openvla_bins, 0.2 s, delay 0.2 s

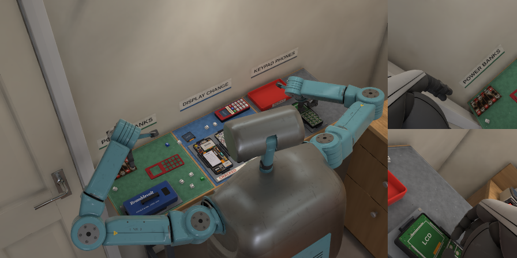R 466 -79 2094, 3 67 74, 84 -42 35, 7, tips 17 31 107, 18 63 108, 7 43 74. L -223 73 1598, 4 67 74, 53 61 -58, 96, tips 15 12 123, 21 -106 124, 4 -106 125. Base. Camera 1551, -4 -67 -74

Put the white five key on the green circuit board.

123 110 142 128 110 106 8 128 128 128 128 127 127 128 128 128 128 128 128 128 128 128 255 128 128 128 128 128 128 128 128 128 128 128 128
